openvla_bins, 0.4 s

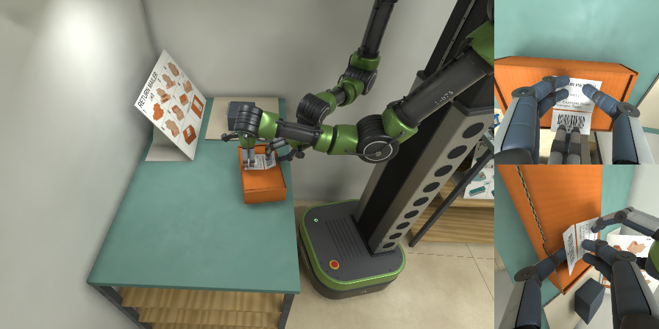R 88 -28 981, -71 47 52, -70 -45 -56, 20, tips 0 -21 146, 12 16 147, -12 16 147. L 2 -19 990, 1 69 72, -9 -72 69, 18, tips 0 17 143, 12 -18 145, -12 -19 145. Base. Camera 1646, -2 -69 -73

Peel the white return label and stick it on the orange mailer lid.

128 128 128 128 128 128 35 128 130 127 128 128 128 128 128 128 128 128 128 128 128 128 57 128 129 128 128 127 128 128 128 128 128 128 128
